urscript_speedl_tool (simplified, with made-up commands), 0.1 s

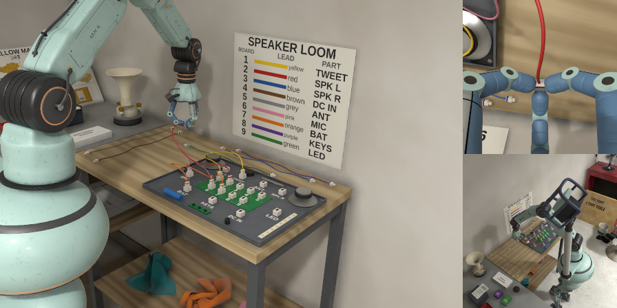R -139 494 1392, -2 100 -2, -49 1 87, 8, tips 0 -13 132, 11 7 132, -9 5 130. Base. Camera 603, 1 39 92, 100 -2 0

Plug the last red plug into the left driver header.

speedl(in_tool([-0.051, -0.078, -0.046, 0.00, 0.12, 1.30]), a=5)
rq_move(255)
set_thumb([0.000, 0.000, 0.000])
set_index([0.000, 0.000, 0.000])
set_middle([0.000, 0.000, 0.000])
set_base([0.000, 0.000, 0.00])
